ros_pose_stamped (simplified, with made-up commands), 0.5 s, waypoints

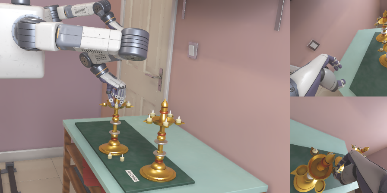R 419 -127 1043, 4 -3 -100, 87 -50 5, 4, tips 16 34 124, 15 61 126, 6 44 65, -10 42 57, -21 42 52. L 539 201 1233, 0 0 -100, -87 50 0, 36, tips 15 -21 125, 24 -72 126, 6 -73 126, -10 -40 66, -22 -39 60. Base. Camera -83 -1474 1440, 41 88 -24, 91 -40 8
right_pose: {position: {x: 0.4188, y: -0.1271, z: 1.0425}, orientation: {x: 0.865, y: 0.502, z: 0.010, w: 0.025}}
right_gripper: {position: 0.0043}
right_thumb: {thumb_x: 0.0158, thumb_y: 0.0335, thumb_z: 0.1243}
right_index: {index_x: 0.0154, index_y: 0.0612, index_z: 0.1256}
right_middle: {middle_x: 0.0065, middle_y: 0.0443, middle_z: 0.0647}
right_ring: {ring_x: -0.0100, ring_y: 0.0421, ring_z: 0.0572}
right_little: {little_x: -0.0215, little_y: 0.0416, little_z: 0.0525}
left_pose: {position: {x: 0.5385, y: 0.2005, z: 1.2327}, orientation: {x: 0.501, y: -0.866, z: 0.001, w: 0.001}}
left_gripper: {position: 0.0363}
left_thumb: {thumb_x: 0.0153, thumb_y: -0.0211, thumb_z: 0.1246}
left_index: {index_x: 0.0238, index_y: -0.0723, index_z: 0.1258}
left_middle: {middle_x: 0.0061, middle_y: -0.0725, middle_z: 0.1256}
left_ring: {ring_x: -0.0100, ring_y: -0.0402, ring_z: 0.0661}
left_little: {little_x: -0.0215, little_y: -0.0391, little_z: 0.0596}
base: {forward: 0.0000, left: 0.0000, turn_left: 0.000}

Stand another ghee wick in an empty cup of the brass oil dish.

right_pose: {position: {x: 0.4187, y: -0.1274, z: 1.0421}, orientation: {x: 0.865, y: 0.501, z: 0.010, w: 0.025}}
right_gripper: {position: 0.0128}
right_thumb: {thumb_x: 0.0156, thumb_y: 0.0268, thumb_z: 0.1237}
right_index: {index_x: 0.0153, index_y: 0.0672, index_z: 0.1251}
right_middle: {middle_x: 0.0064, middle_y: 0.0438, middle_z: 0.0662}
right_ring: {ring_x: -0.0100, ring_y: 0.0417, ring_z: 0.0589}
right_little: {little_x: -0.0212, little_y: 0.0410, little_z: 0.0528}
left_pose: {position: {x: 0.5382, y: 0.2000, z: 1.2328}, orientation: {x: 0.501, y: -0.866, z: 0.001, w: 0.001}}
left_gripper: {position: 0.0366}
left_thumb: {thumb_x: 0.0157, thumb_y: -0.0209, thumb_z: 0.1247}
left_index: {index_x: 0.0238, index_y: -0.0728, index_z: 0.1259}
left_ring: {ring_x: -0.0096, ring_y: -0.0402, ring_z: 0.0665}
left_little: {little_x: -0.0205, little_y: -0.0387, little_z: 0.0593}
